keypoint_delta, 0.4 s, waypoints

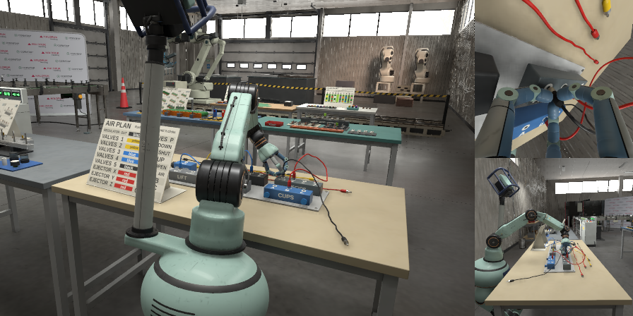R 212 439 1419, 61 75 -26, 67 -66 -35, 10, tips 0 -11 131, 13 6 132, -13 7 132. Base. Camera 510, 1 25 97, 100 -3 0

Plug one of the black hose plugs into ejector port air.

R501503501495505502505495497t500495501i504502500m496502500 B500500500
